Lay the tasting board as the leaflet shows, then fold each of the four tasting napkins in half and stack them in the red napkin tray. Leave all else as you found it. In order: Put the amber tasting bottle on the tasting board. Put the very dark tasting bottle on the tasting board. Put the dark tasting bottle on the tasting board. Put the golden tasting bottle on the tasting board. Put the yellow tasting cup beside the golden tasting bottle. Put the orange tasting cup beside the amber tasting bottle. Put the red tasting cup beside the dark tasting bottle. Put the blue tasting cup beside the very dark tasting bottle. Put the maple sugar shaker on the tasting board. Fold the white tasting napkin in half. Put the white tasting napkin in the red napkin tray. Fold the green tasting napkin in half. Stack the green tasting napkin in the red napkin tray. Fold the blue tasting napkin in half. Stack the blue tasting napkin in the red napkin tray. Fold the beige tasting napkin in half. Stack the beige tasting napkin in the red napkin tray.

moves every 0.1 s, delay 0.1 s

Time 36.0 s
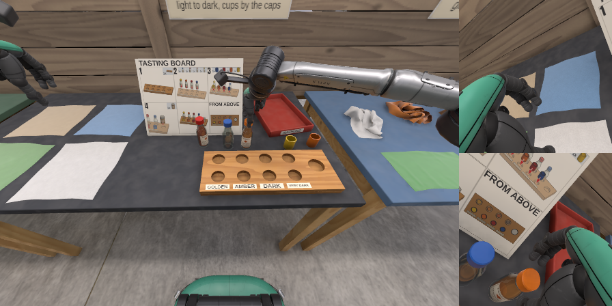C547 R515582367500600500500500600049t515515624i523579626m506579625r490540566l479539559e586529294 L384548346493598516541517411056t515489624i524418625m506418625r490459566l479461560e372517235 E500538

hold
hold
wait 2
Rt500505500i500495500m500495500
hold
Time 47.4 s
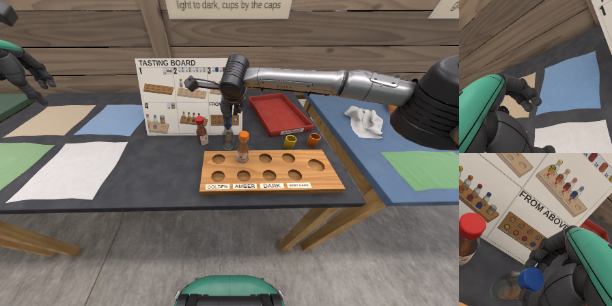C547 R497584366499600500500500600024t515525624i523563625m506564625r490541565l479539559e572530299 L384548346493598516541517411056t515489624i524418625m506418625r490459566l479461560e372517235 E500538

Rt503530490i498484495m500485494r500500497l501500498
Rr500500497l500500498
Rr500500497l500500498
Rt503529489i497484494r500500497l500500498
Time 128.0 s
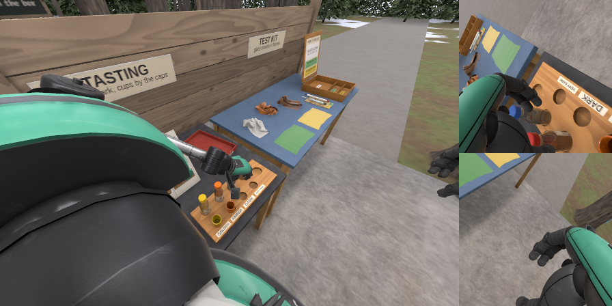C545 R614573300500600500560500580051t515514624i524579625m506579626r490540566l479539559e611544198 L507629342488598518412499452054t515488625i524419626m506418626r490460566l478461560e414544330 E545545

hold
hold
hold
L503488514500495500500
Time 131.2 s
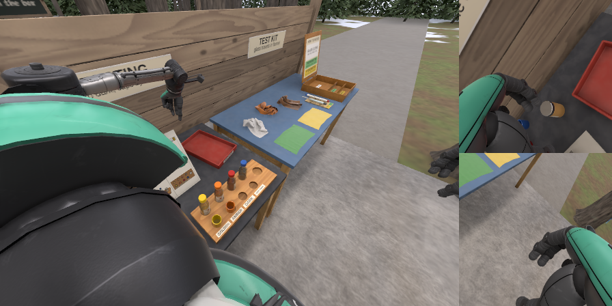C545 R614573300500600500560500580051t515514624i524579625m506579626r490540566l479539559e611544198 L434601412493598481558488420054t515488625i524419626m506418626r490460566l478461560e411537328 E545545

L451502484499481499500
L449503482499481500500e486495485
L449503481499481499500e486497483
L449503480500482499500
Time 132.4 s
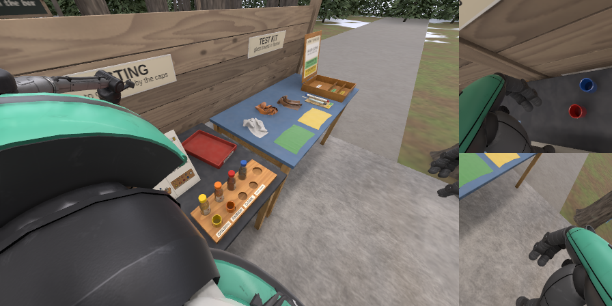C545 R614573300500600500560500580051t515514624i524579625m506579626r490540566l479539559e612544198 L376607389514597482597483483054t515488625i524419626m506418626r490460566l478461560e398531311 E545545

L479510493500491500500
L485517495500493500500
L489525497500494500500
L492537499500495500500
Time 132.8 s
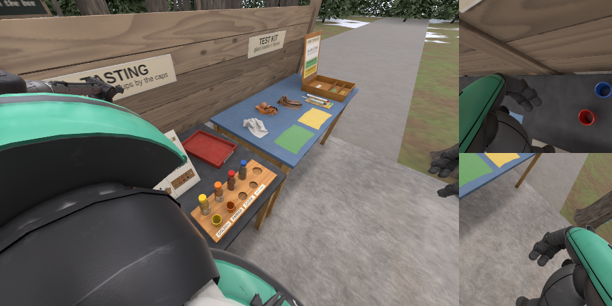C545 R614573300500600500560500580051t515514624i524579625m506579626r490540566l479539559e612544198 L367613386516597484598483496054t515488625i524419626m506418626r490460566l478461560e398532313 E545545

L493545500500495500500
L495541500500496500500
L497531500
L499516500
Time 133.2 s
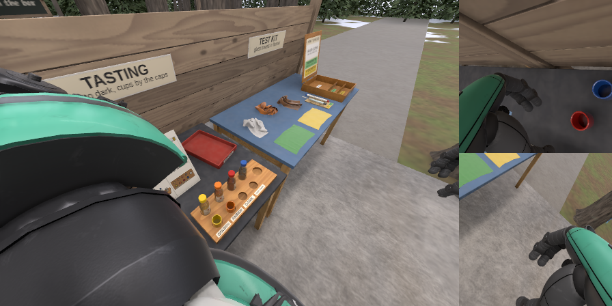C545 R614573300500600500560500580051t515514624i524579625m506579626r490540566l479539559e612544198 L365630386518597485598482502054t515488625i524419626m506418626r490460566l478461560e404538320 E545545

hold
L499499499
hold
R500500500 L500500500
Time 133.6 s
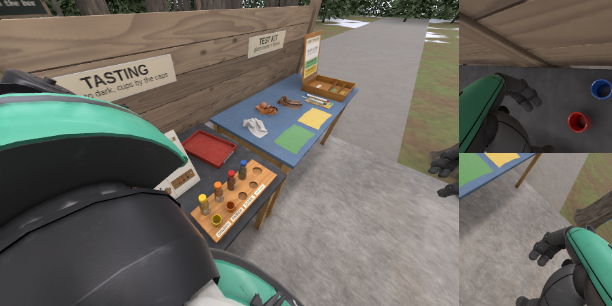C545 R614573300500600500560500580051t515514624i524579625m506579626r490540566l479539559e611544198 L364633386517597485598483502054t515488625i524419626m506418626r490460566l478461560e406540323 E545545

R500504500e500504500 L500504500e500503500
R500511500e500512500 L500511500e501509501
R500519500e500520500 L500518500e503515503
R500523500e500522500 L501522501e505518505
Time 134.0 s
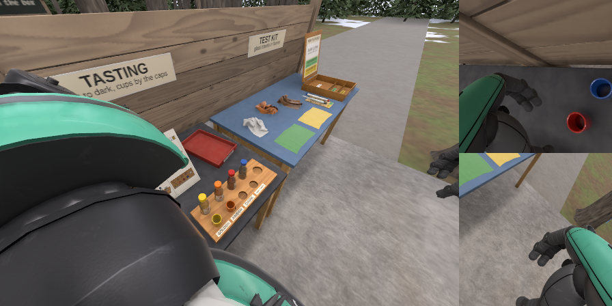C545 R614574300500600500560500580051t515514624i524579625m506579626r490540566l479539559e611543198 L364634386517597485598483502054t515488625i524419626m506418626r490460566l478461560e406539323 E545545

R500519500e501518500 L500519501e504516504
R500519500e501519500 L500519500e502517502
R500520500e501521501 L500519500e501518501
R500519500e501521501 L500519500e501518501
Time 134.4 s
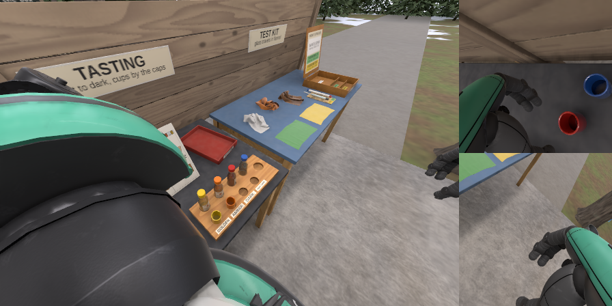C545 R613576300500600500560500580051t515514624i524579625m506579626r490540566l479539559e611544198 L364635386517597485598483502054t515488625i524419626m506418626r490460566l478461560e407538324 E545545

R500516500e501519501 L500516500e501516501
R500515500e501518501 L500515500e501514501
R500515500e502517501 L500515500e501514501
R500519500e502520501 L500518500e502517502
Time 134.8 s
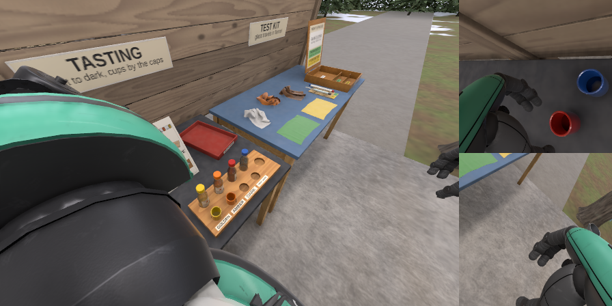C546 R613575299500600500560500580051t515514624i524579625m506579626r490540566l479539559e611545197 L363635385517597485598483502054t515488625i524419626m506418626r490460566l478461560e407538324 E545545

R500520500e502522501 L500519500e502518502
R501514500e502519501 L500515500e501514501
R500506499e502514502 L500508500e500508500
hold
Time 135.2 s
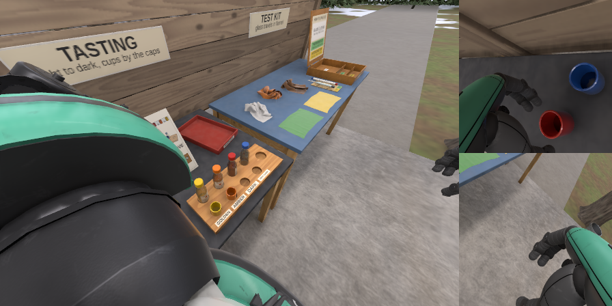C546 R611574298500600500560500580051t515514624i524579625m506579626r490540566l479539559e610545196 L362633383517597485598483502054t515488625i524419626m506418626r490460566l478461560e406536324 E545545

hold
hold
hold
hold
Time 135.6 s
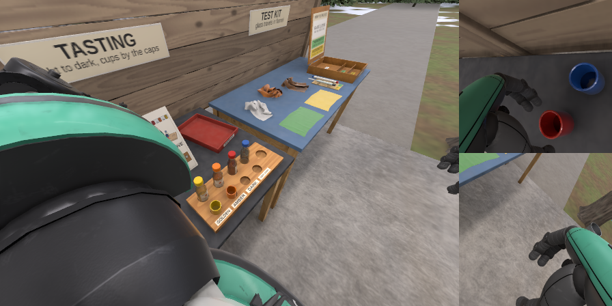C546 R611572297500600500560500580051t515514624i524579625m506579626r490540566l479539559e611545196 L361632383517597485598483502054t515488625i524419626m506418626r490460566l478461560e406535323 E545545

L500504500
L500508500501499500500
L500513500
L500516500
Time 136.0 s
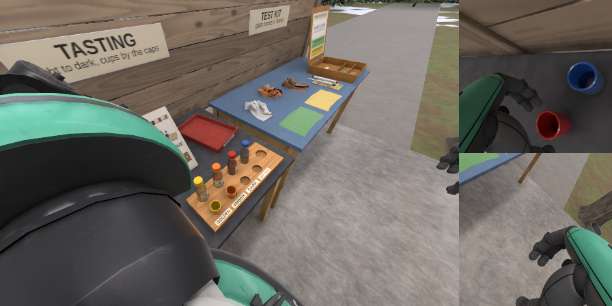C546 R611572297500600500560500580051t515514624i524579625m506579626r490540566l479539559e610545196 L361634383518597486598483503054t515488625i524419626m506418626r490460566l478461560e407536324 E545545

L500515500
L500512499
L500507500
hold
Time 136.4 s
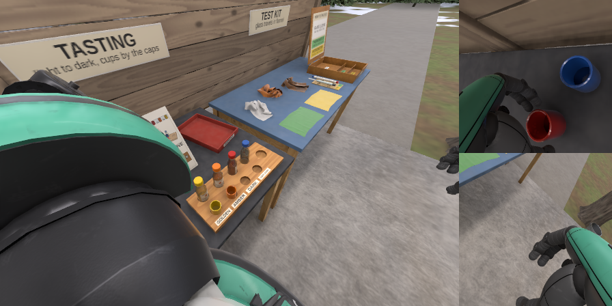C546 R611572297500600500560500580051t515514624i524579625m506579626r490540566l479539559e610545196 L361640383518597486598482503054t515488625i524419626m506418626r490460566l478461560e408541325 E545545

L500500500
hold
Lt500497500i500503500m500503500
Lt500495500i500505500m500506500
hold
Lt500495500i500506500m500506500
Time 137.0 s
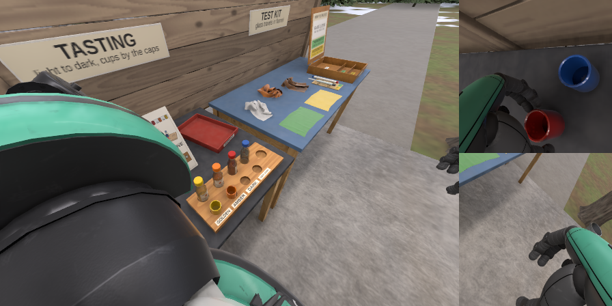C546 R611572297500600500560500580051t515514624i524579625m506579626r490540566l479539559e610545196 L361640383518597486598483503049t515486625i524422626m506421626r490460566l478461560e409541326 E545545

Lt500496500i500506500m500506500
Lt500496500i500507500m500506500
Lt500496500i500507500m500506500
Lt500500499i500501500m500506500
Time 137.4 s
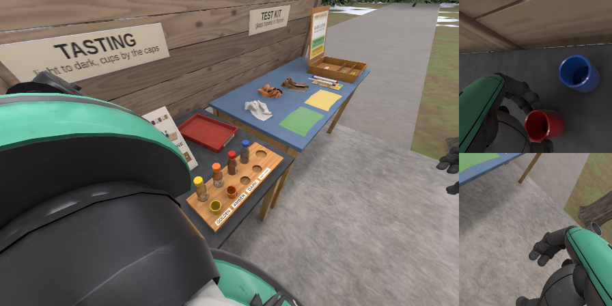C546 R611572297500600500560500580051t515514624i524579625m506579626r490540566l479539559e610545196 L361640383518597486598483503038t515481625i524428626m506429626r490460566l478461560e409541326 E545545

Li500500499m500506499
Lt501490498i499507498m500503498r500500499l501500499
Lt501481497i499511498m500505497r500500497l501500497
Lt501481497m500505497
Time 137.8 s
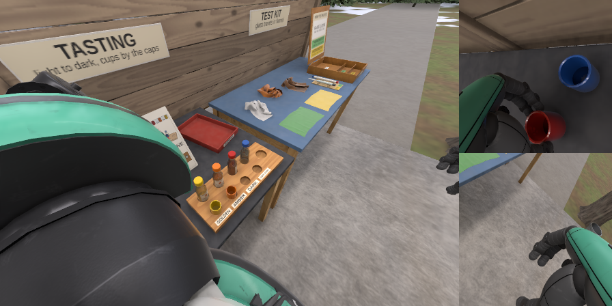C546 R611572297500600500560500580051t515514624i524579625m506579626r490540566l479539559e610545196 L361640383518597486598483503036t515482624i524430625m506433626r490460566l479461560e409542326 E545545

Lm500506498r500500497l501500497
Lm500507498r500500497l501499497
Lt502484497
Lr500500497l500500498
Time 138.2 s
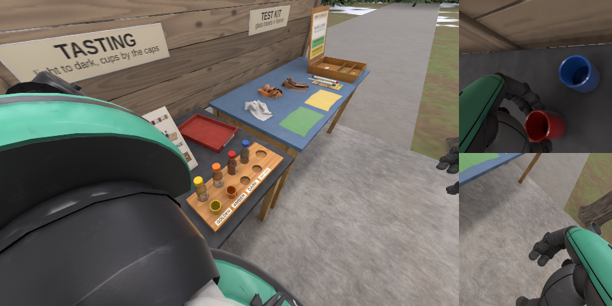C546 R611572297500600500560500580051t515514624i524579625m506579626r490540566l479539559e610545196 L361640383517597486598483503034t514480624i524430626m506432625r490460562l479461556e409541326 E545545

Lr500499497l500500498
L500499500
L500496500
L500491500t503484497i498510497r500499498l500499498
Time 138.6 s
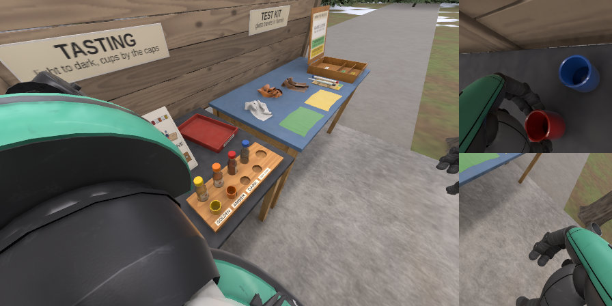C546 R611572297500600500560500580051t515514624i524579625m506579626r490540566l479539559e610545196 L361640383517597486598483503034t514480624i524430626m506432625r490459559l479460553e409541326 E545545

L500484500500501500500
L500479499
L500473499r500499499l500499499
L500469500499501500500
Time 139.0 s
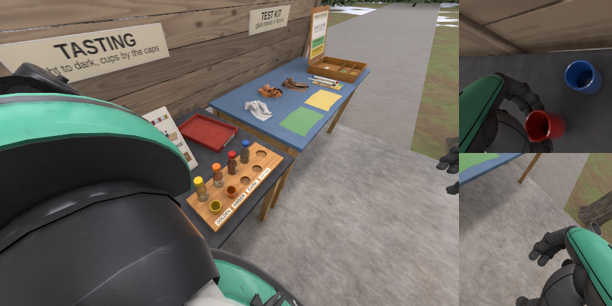C546 R611572297500600500560500580051t515514624i524579625m506579626r490540566l479539559e610545196 L361634383517597486598483502034t515480624i524430626m506433625r490458557l478459551e407536324 E545545

L500464500499503499500
L501458500500505499500
L502451500500507500500t501482497i499511498r499499499
L503447499500509500500t501481496
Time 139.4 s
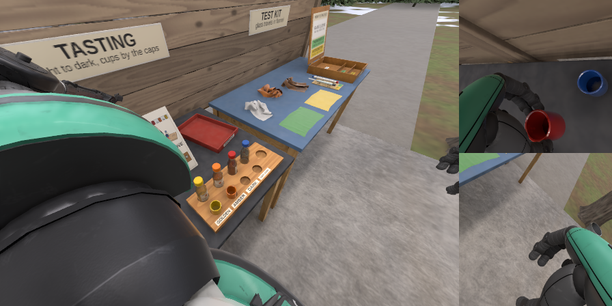C546 R611572297500600500560500580051t515514624i524579625m506579626r490540566l479539559e610545196 L362619383517597485598482498034t515480624i524430626m506433625r490458556l478459551e403526319 E545545

L503447500500511500500t502479495i499513497m499508497
L504449500500512500500t502477494i498514496m499509496
L505454500500513499500
L505459501500513499500m500509497
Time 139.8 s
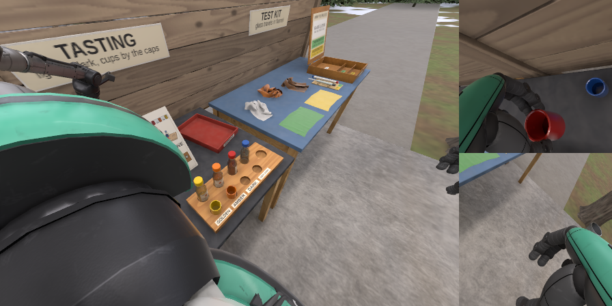C546 R611572297500600500560500580051t515514624i524579625m506579626r490540566l479539559e610545196 L363597384514598483597483483033t515480624i524430626m506433625r489457556l478458551e401514310 E545545

L506468501500513500500
L508476501499513500500
L512480502500514500500
L515482503500513499500
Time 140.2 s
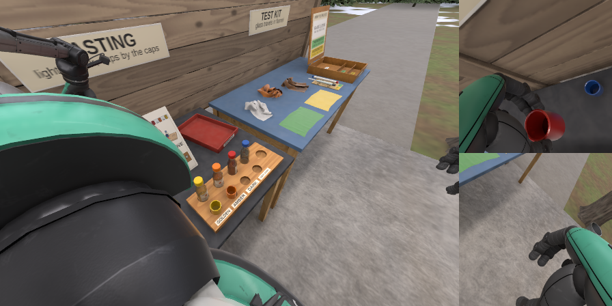C546 R611572297500600500560500580051t515514624i524579625m506579626r490540566l479539559e610545196 L366583384510597480592483464033t515479624i524430626m506432625r489457556l478458551e400507304 E545545

L511489502500508499500
L504496500500503500500
hold
hold
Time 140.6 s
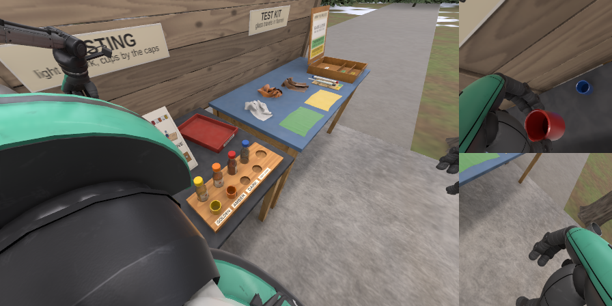C546 R611572297500600500560500580051t515514624i524579625m506579626r490540566l479539559e610545196 L370578385508597479586483453033t515479624i524430626m506432625r489457556l478458551e400505301 E545545

hold
L500500500
L506496501500504500500
L517489503500510500500
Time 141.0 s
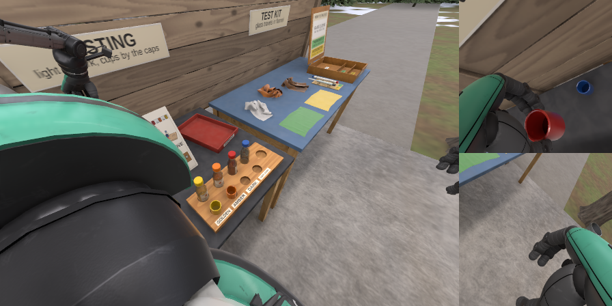C546 R611572297500600500560500580051t515514624i524579625m506579626r490540566l479539559e610545196 L370578384508597479587483453033t515479624i524430626m506432625r489457556l478458551e400505300 E545545

L526484505500515499500
L531484505500517499500
L534485505500518500500
L536486505500518500500
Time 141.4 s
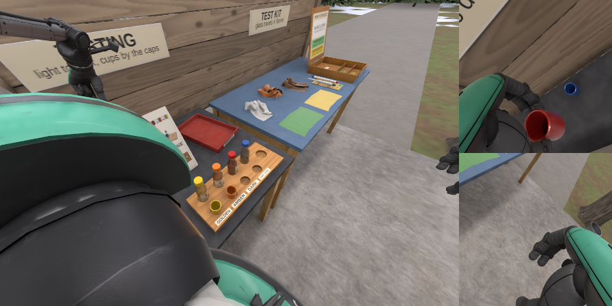C546 R611572297500600500560500580051t515514624i524579625m506579626r490540566l479539559e610545196 L379573386504597477576482437033t514479624i524430626m506432625r489457556l478458551e400503298 E545545

L538488505500518500500
L539489504500518500500
L540490504500519499500e502496497
L540492503500519499500e501498498
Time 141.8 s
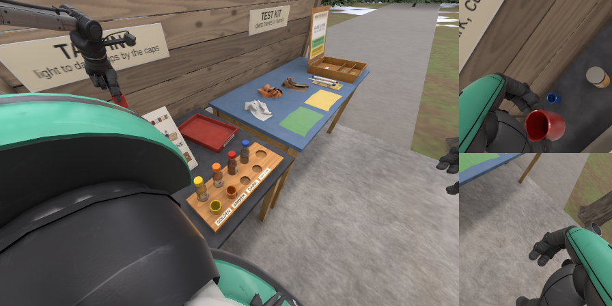C546 R611572297500600500560500580051t515514624i524579625m506579626r490540566l479539559e610545196 L395568388497597477556483419033t514479624i524430626m506432625r489457556l478458551e400501295 E545545

L540494501500519499500
L539495500500518500500
L537497499500518500500
L536498497500518499500
